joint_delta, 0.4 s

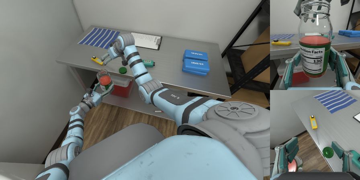R joints 48 1 73 12 -81 -10, 642 -181 147, 63 18 -75, 22 -97 -5, 100. L joints 32 -13 37 89 -48 69, 549 -91 39, 53 -84 -11, -85 -53 0, 74. Torso joints 410. Camera 85 -36 600, 50 -28 -82, -49 -87 0

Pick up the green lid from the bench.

R480551454484484509500 L496500509497499505490
